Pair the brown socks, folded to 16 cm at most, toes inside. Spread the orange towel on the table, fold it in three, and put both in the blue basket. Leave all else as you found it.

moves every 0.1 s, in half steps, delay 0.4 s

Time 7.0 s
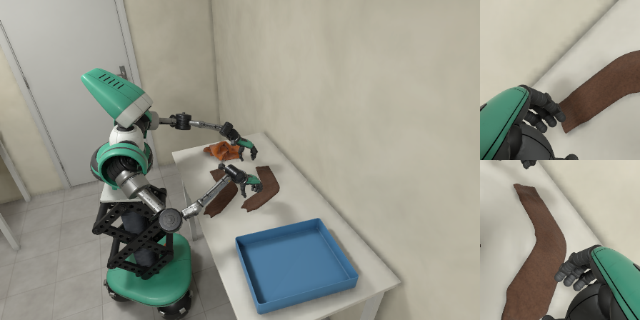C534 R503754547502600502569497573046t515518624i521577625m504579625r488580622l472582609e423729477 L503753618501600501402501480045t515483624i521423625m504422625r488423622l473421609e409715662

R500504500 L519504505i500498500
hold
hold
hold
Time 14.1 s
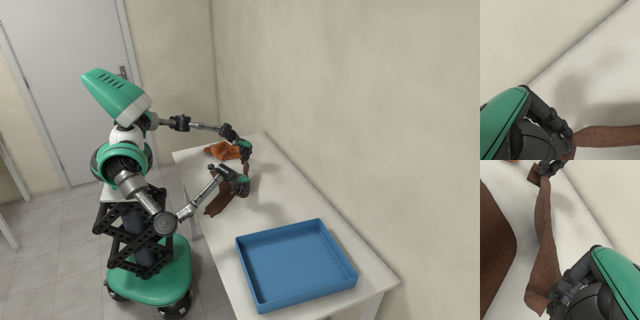C534 R489752548501600500558499582000t515534623i521546624m505544624r488547622l472549609e419730473 L497752620501600500406501465000t515461625i522449626m505451625r488453622l473451609e407718663

hold
Rt506539479
hold
hold
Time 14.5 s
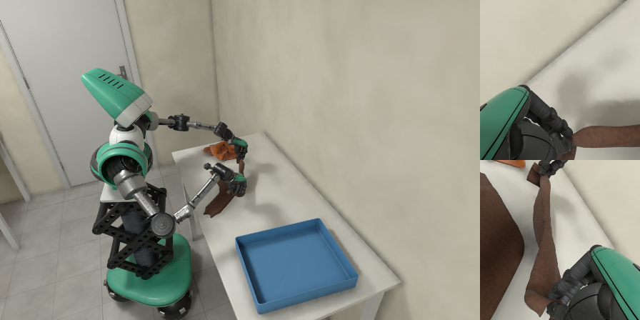C534 R486751547500600500556500583000t515534623i521546624m505544624r488547622l472549609e417729470 L492751620500600500407500463000t515461625i522449626m505451625r488453622l473451609e405718665

hold
hold
hold
hold
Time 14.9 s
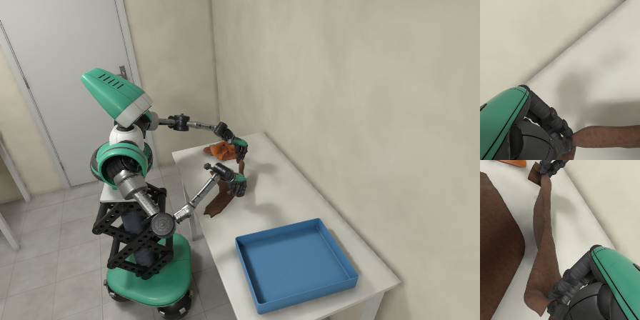C534 R486751547500600500556500583000t515535623i521546624m505545624r488547622l472549609e417729470 L492751620500600500407500464000t515461625i522449626m505451625r488453622l473451609e405718665

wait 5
R492498497 L488500498500498500500
R482500492500498500500 L472500494
R467502488500496500500 L451502490500496500500
R453506487503494501500 L433506489498494501500
R444518484503494501500 L421520487498494501500
R439532484500494500500 L420532489501494502500e463514526
R440548486t506538479 L430548492501496502500
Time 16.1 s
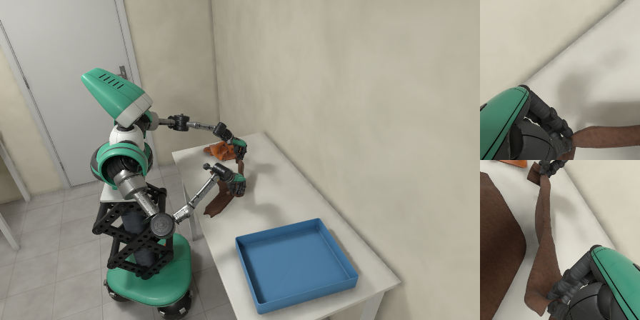C534 R485751546500600499555500583000t515535623i521546624m505545625r488547622l472549609e416729469 L490751619500600500407500463000t515461625i522449626m505451625r488453622l473451609e404719666

R442558491500496500500 L440558496
R446562494501498502500 L447564498
R448558495 L450560499501498502500
R453548495 L457550500
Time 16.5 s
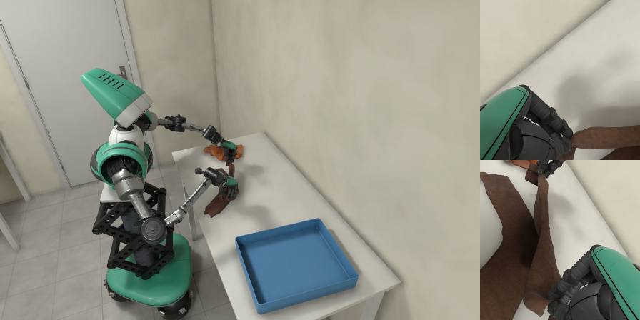C534 R474754543500600500552500585000t515535623i521546624m505545625r488547622l472549609e409728462 L476755617500600500409500459000t515461625i522449626m505451625r488453622l473451609e398722671

R459538495 L463540500
R471526497 L472526501
R481518497 L481516501
R489508500 L491508499
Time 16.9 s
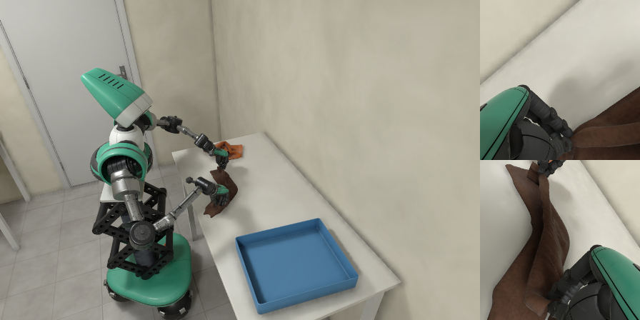C534 R463766542500600500551500586000t515535623i521546624m505545625r488547622l472549609e399727456 L464766616500600500409500458000t515461625i522449626m505451625r488453622l473451609e390726674

hold
R500500500 L500500500
hold
hold
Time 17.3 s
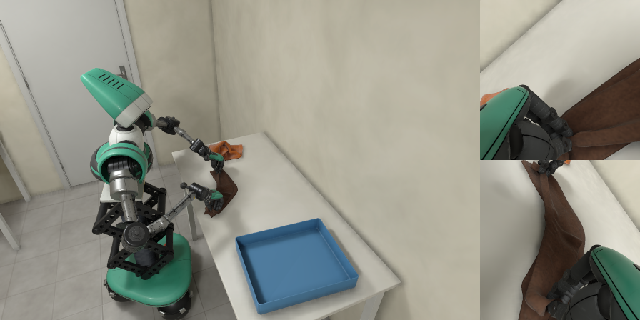C534 R457772541500600500551500586000t515535623i521546624m505545625r488547622l472549609e394726453 L458772616499600500409499458000t515461625i522449626m505451625r488453622l473451609e386728676

Rt505534483i497482490m500493495r499503500l499503501 Lt506460477i496523488m500510494r499497500l499497501
Rt502513495i500505500m499511500r499511501l497514502 Lt503483492i499501499m499494499r499488501l497488502
Rt500486501i501528503m498533503r499528501l499528502 L500500500t500513499i500479501m499481500r498469502l498476501
Rt500475502i501533501m498534501r500528501l501529500 Lt500526501i500474500m499477501r499472500l500475500
Rt500470503i499526500m498524500r501518499 Lt500533501i498476498m500480499r501481499
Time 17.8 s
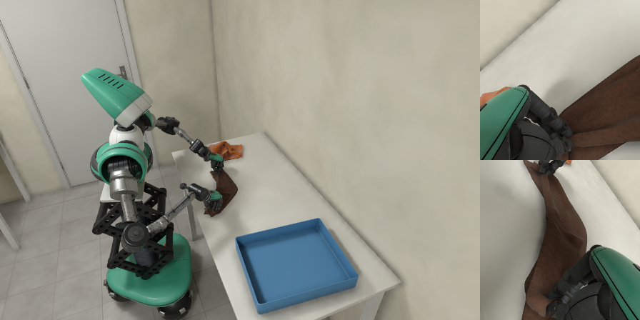C534 R456773541500600500551500586000t515535623i521546624m505545625r488547622l472549609e394726453 L458773616499600500409499458000t515461625i522449626m505451625r488453622l473451609e385728676

Rt500484501i499514498m500510498r501510498l502508498 Lt500518500i499487498m500485499r502493498l501491499
Rt500495500i499505499r501506499l501505498 Lm500492499l501494499
Rl501503499 Lt500499500i500499500
Lm500499501l501497499
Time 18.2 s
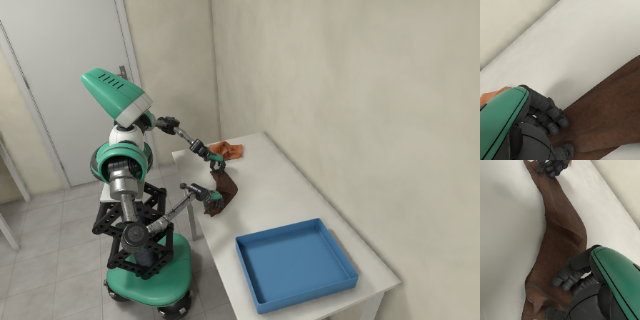C534 R457773541500600500551500586039t515521624i522574627m504577627r487574623l471577611e394726453 L458773617499600500409499458031t515476625i522428627m504431626r486424623l471426611e385728676

hold
R499500498 L497500499
R498498496 L495498498
R495498493 L492498497
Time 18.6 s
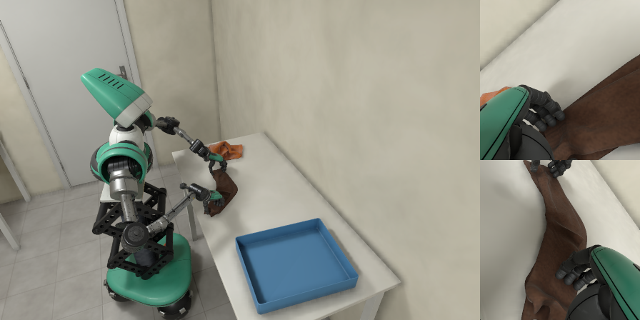C534 R457773541500600500551500586056t515511624i521582625m504582625r488582622l472584609e394726453 L458773616499600500409499458051t515486624i521420625m504420625r488420622l472419610e385728676

R491496489 L487496495
R490494485 L484496492499502498500
R490492480 L479492491
R488486481 L479486491500506500500e497490510
R489478483502500499500 L482478492500512500500
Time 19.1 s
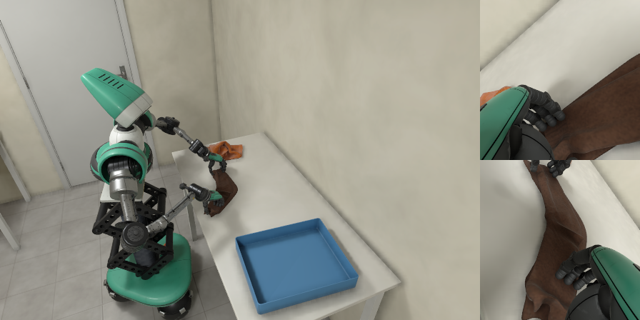C534 R456773540500600500551500586056t515511624i521582625m504582625r488582622l472584609e394725452 L457773616499600500409499458051t515486624i521420625m504420626r488420622l473418609e385728676

R493470488 L488468496499520498500
R495464493504498498500 L491460504499528498500
R497466497504498498500 L493458514499532498500
R498470501506500498500 L495462526499534498500
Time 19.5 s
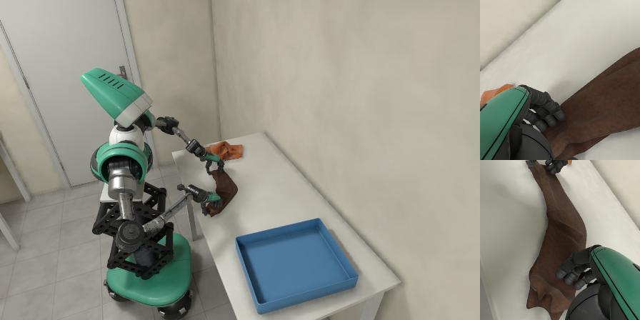C534 R454771537500600500551500586056t515511624i521582625m504582625r488582622l473584609e392719449 L453771614500600500409500459051t515486624i521420625m504420626r488420622l473418609e384727677

R501478502506500498500 L498464538498536496500
R502484506506500498500 L500468548498536496500
R503490507504500498500 L500470554498536496500
R504490509503500497500 L501470556499536498500
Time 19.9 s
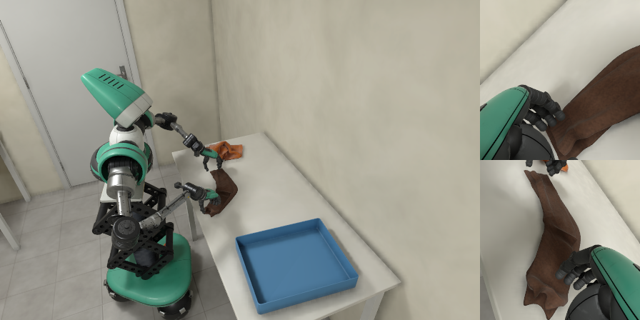C534 R453765535501600503550497586056t515511624i521582625m504582625r488582622l473584609e391711445 L451764615501600499403501476051t515486624i521420625m504420626r488420622l473418609e381722682

R503492507503500497500 L502472553499534498500
R503492507504500498500 L502476547499530498500
R502494506504500498500 L500480537498522496500
R502494504 L500486526499516498500
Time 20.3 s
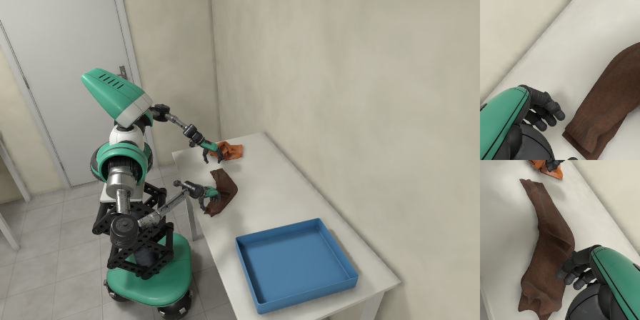C534 R453761536503600506550493586056t515511624i521582625m504582625r488582622l473584609e391709445 L451758623503600498400503501051t515486624i521420625m504420626r488420622l473418609e370711690

R501496502502500499500 L500492515
R500498500 L500496506500504500500
hold
hold
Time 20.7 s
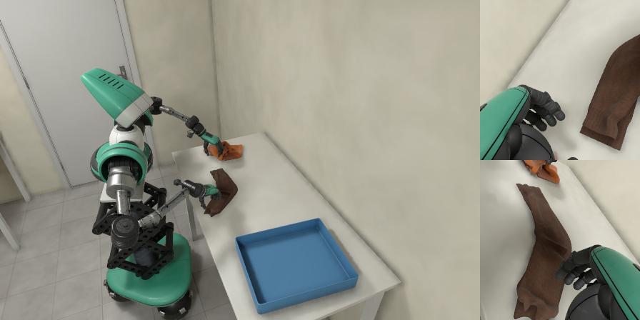C534 R454760538504600508550491586056t515511624i521582625m504582625r488582622l473584609e391710445 L452753633504600497402504522051t515486624i521420625m504420626r488420622l473418609e360702694

hold
hold
R500500500
L497500499
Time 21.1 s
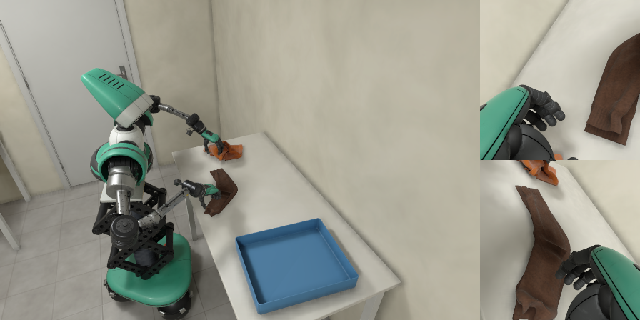C534 R454759538505599509550490586056t515511624i521582625m504582625r488582622l473584609e391709445 L452752635504600497403505526051t515486624i521420625m504420626r488420622l473418609e359700694

hold
hold
L500500500
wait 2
R506518509500496500500t500496500i500504500m500504500r500505500l500505500
R511540517498494501500
R513556521498492501500
R510558515497494499500
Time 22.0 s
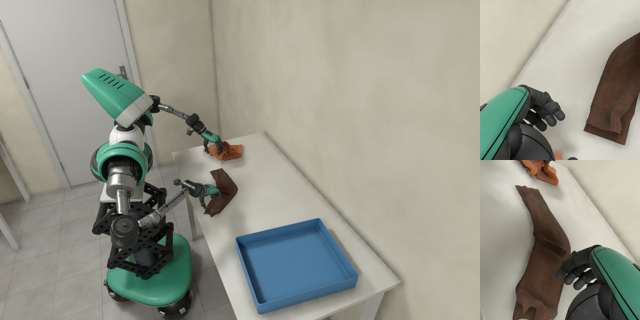C534 R454759538505599509550490586056t515511624i521582625m504582625r488582622l473584609e391709445 L451752635504600497403505526051t515486624i521420625m504420626r488420622l473418609e358700694

R506548509i500501500
R501536502
R500526500
R500520500
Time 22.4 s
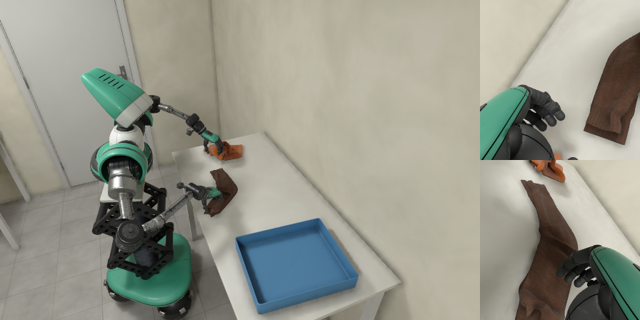C534 R456768541504600508547491588063t515508624i521586625m504586625r488587622l472589609e392719448 L451752635504600497403505526051t515486624i521420625m504420626r488420622l473418609e358700694

hold
hold
hold
hold
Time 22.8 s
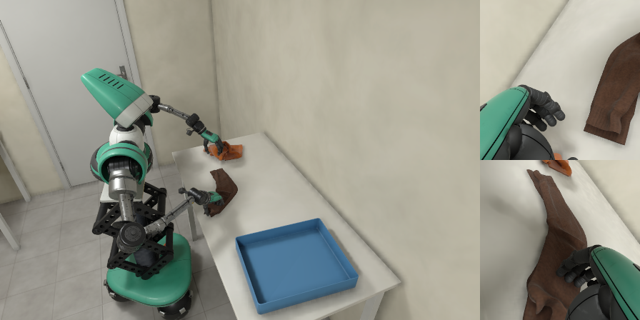C534 R457775542504600508546491588064t515507624i521586625m504586625r488587622l472589609e392724451 L451752635504600497403505526051t515486624i521420625m504420626r488420622l473418609e358700694

R500506500t500506500i500494500m500495500r500496500l500497500
R501506502
R503506503i500494500m500495500r500495500l500497500
R505504507t500506500i500495500m500495500r500495500l500496500
R505504507t500506500i500495500m500495500r500495500l500496500
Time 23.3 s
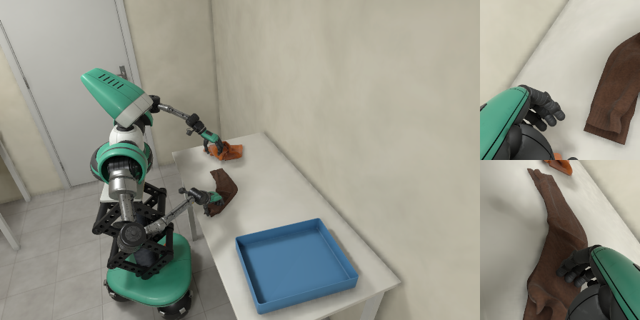C534 R457775542504600507546492588064t515507624i521586625m504586625r488587622l472589609e392724451 L451752635504600497403505526051t515486624i521420625m504420626r488420622l473418609e358700694

R503504507t500506500i500495500m500495500r500495500l500496500
R502506506t500506500i500495500m500495500r500495500l500497500
R502504506i500495500m500495500r500495500l500496500
R505504507t501506500i500496500m500495500r500494500
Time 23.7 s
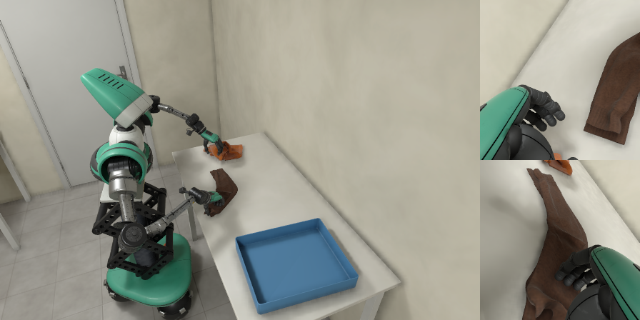C534 R457775543504600507546492588055t515509624i521579625m504579625r488580622l473583610e392725452 L451752635504600497403505526051t515486624i521420625m504420626r488420622l473418609e358700694

R505504507t501506500i500496500m500495500r500494500l500497500
R503504507t500506500i500496500m500495500r500494500l500496500
R502504506i500496500m500495500r500494500
R503504507t500506500i500496500m500495500r500494500l500496500
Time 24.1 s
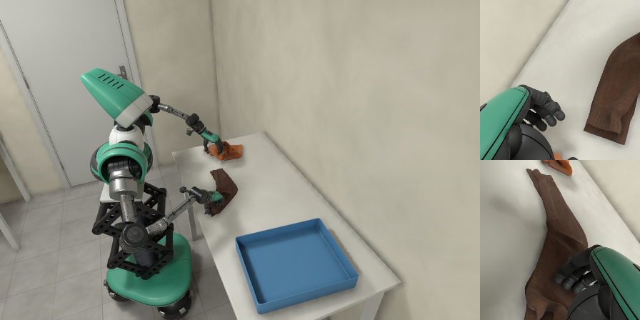C534 R458775544504600507546492588046t514512624i521573625m504573625r488574622l472579610e393726453 L451752635504600497403505526051t515486624i521420625m504420626r488420622l473418609e358700694

R505504507502500499500t500506500i500496500m500495500r500494500l500496500
R505506507t500506500i500496500m500495500r500494500l500496500
R502506506t500506500i500496500m500495500r500494500l500496500
R502506506t500506500i500496500m500495500r500494500l500495500
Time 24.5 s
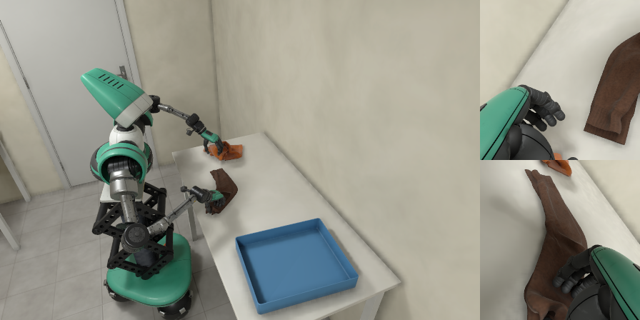C534 R458775545504600507546492588038t515514624i521568625m504567625r488567622l472575609e394728454 L451752635504600497403505526051t515486624i521420625m504420626r488420622l473418609e358700694

R502504506t501507500i500496500m500495500r500494499l500495500
R504504505t501507500i500496500m500495500r500494499l500494500
R505506507t501507500i500496500m500494500r500494500l500494500
Rt500507500i500496500m500494500l500494500
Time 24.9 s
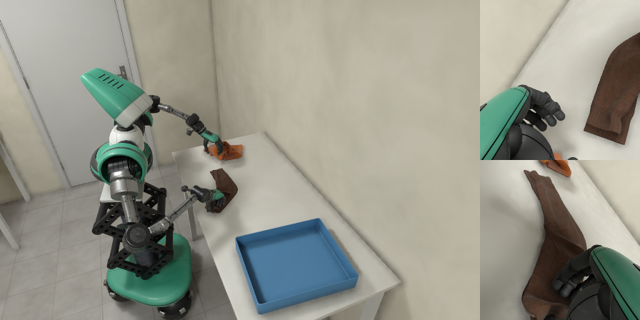C534 R459775546505600507546491589029t514518624i521562625m504562626r488559622l472570610e394729455 L451752635504600497403505526051t515486624i521420625m504420626r488420622l473418609e358700694

R502504506t500507500i500496500m500494500r500495500l500494500
R502504506t500507500i500496501m500494500r500496500l500494500
R503504507t500507500i500496501m500494500l501494500
R502506504t500507500i500495500m500495500l501494500
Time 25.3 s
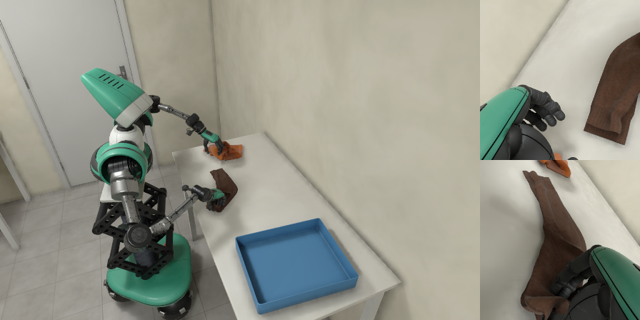C534 R460775547505600508546491589018t515524625i521557625m504555626r488552622l472562610e395730456 L451752635504600497403505526051t515486624i521420625m504420626r488420622l473418609e358700694

Rt500508499i500494498l500494500
Rt499509499m500499499l500495499
Rt500514496i500495498m500496498
Rt502532488i498487494m501491495
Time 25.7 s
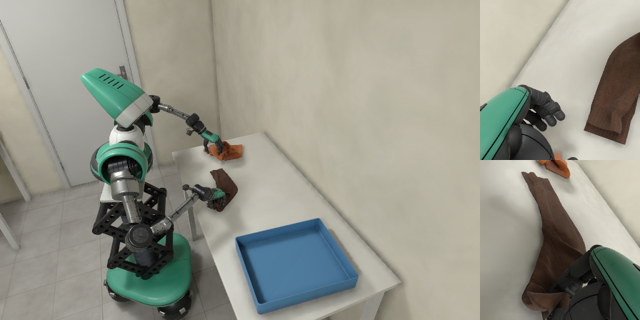C534 R460775549505600508546491588005t516530625i521552626m504549626r488547622l472555610e396731457 L451752635504600497403505526051t515486624i521420625m504420626r488420622l473418609e358700694

Rt505546476i497479489m501487493
Rt506548473i496477487m501486492
R500506500
hold
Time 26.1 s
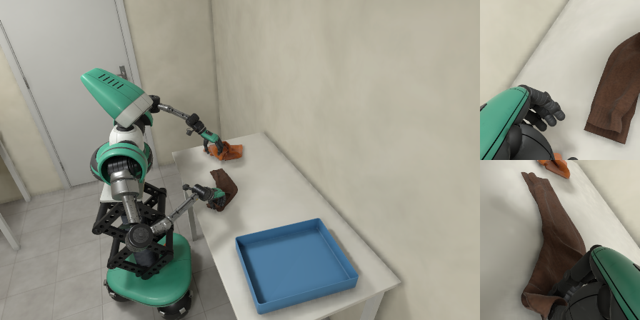C534 R460775549505600508546491588001t515531625i521547624m504548626r488547622l472549609e396732457 L451752635504600497403505526051t515486624i521420625m504420626r488420622l473418609e358700694

Rt506547473i496475486
hold
R500502500
R501494502498498501500t506548473 L500500500500504500500
R501482508496496502500 L500500500500508500500
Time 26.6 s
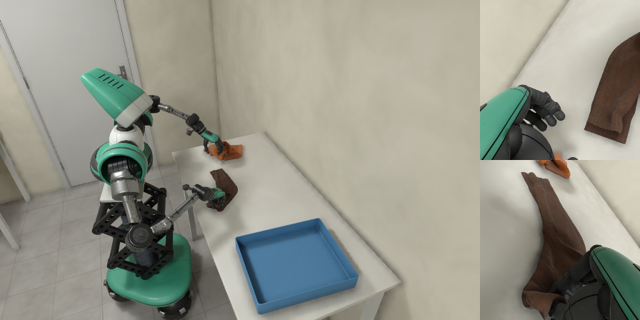C534 R460775549505600508546491588000t516533625i521548625m504548625r488547622l472549609e396732458 L451752635504600497403505526051t515486624i521420625m504420626r488420622l473418609e358700694

R503464518494494502500 L498500501499514498500
R504448531492490501500 L496498502499518498500
R507436543489484500500 L496498502499522498500
R507434553485480500500 L497500503499526498500
R510442561481476501500 L497500503499528498500
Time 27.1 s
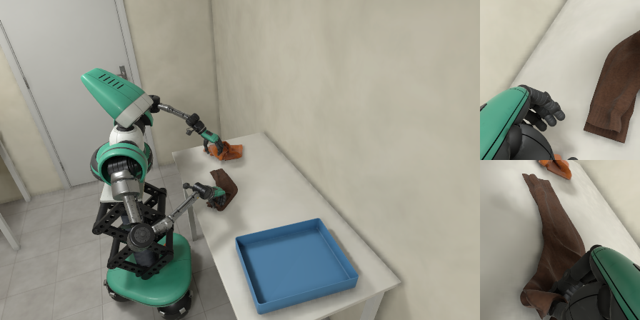C534 R460773550504600506544492589000t516534625i522548625m504548626r488547622l472549609e397732458 L451752635504600496404505529051t515486624i521420625m504420626r488420622l473418609e358700694

R510452567478474500500 L494500502499528498500
R510464573477472501500 L494500500498530496500
R509476576477472501500 L496500502498530496500
R509492576477472503500 L496500502499528498500
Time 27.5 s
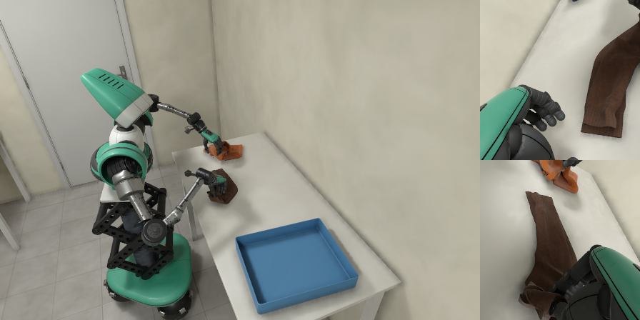C534 R462760559504600498534500594000t516534625i522548625m504548626r488547622l472549609e408734466 L451752635505600495411506544051t515486624i521420625m504420626r488420622l473418609e357699695

R509504576477474503500 L496500502499528498500
R510520573478474505500 L494500500501528497500
R508532572478474505500 L494500502501528497500
R508546568480476504500 L496500500499528498500
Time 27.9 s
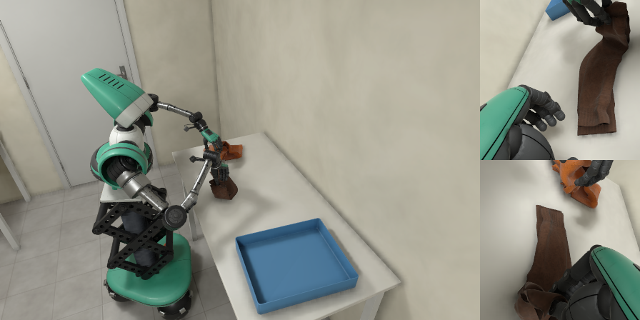C534 R464754573504598483515516598000t516534625i522549625m504548626r488547622l472549609e425733485 L450752635505600493422508562051t515486624i521420625m504420626r488420622l473418609e356698695

R508552562482478503500 L496498502499528498500
R507554549486482503500 L496498502499528498500
R504548537490486502500 L496498502499524498500
R501536523494492500500 L496500500499518498500
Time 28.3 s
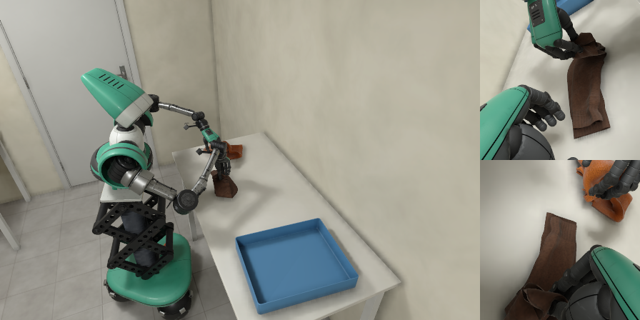C534 R466759587505595468496532595000t516534625i522549625m504548626r488547622l472549609e434729505 L449752635505600492435509576051t515486624i521420625m504420626r488420622l473418609e357699695

R502522514496496500500 L497500499500512500500
L497500499500506500500
R501504502
hold
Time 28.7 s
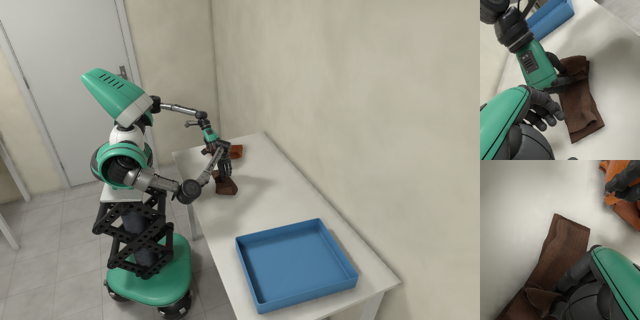C534 R467769596507591459484541590000t516534625i522549625m504548626r488547622l472549609e435727519 L448752636505599490450511586051t515486624i521420625m504420626r488420622l473418609e359701694

R499500498
hold
hold
hold
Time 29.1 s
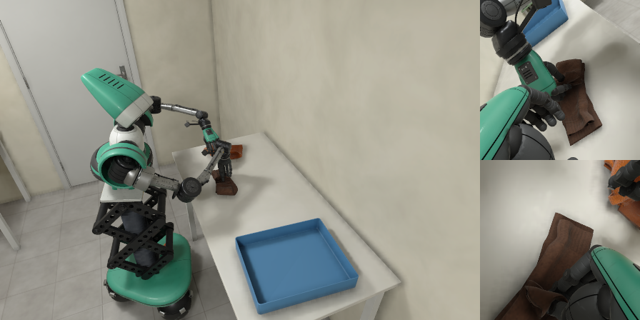C534 R467771597507591458483543589000t516535625i522549625m504548626r488547622l472549609e435727522 L448752635505599490454511588051t515486624i521420625m504420626r488420622l473418609e360701694

hold
Rt504539479i497481490m501492494r499504500l499504501
Rt501516493i499503499m500509499r499515501l498514502
Rt499491499i500518501m500521500r499527502l499521501
Rt499483500i499521500m500526501r500519500l501521500
Rt499476502i499522499m501520500r501509498
Rt499487501i500512499m500509499r501505498l501508499
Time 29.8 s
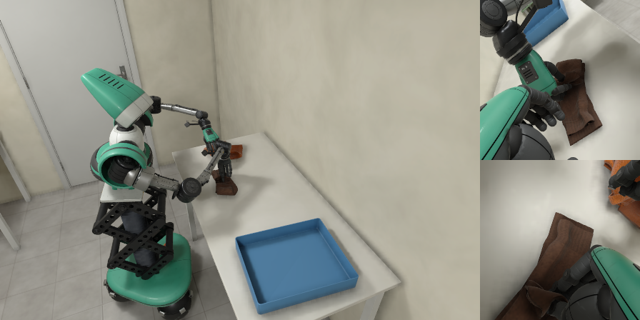C534 R467771597507591458483542589000t516535625i522549625m504548626r488548622l472550609e435727522 L448752635505599490453511588051t515486624i521420625m504420626r488420622l473418609e360701694

Rt500496500i500504499m500501499
Rt500501500i500499500
R499498503
R499498507
